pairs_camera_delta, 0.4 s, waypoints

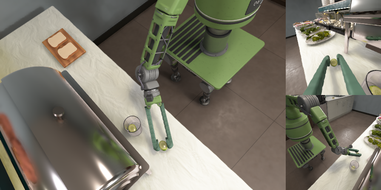R 88 217 850, 22 97 8, -98 22 4, 32. Camera 927, -14 -44 -89

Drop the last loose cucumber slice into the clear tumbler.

position x=-115 y=-80 z=-28 rotation rx=+14.4 ry=-0.3 rz=+3.1 grip=-1
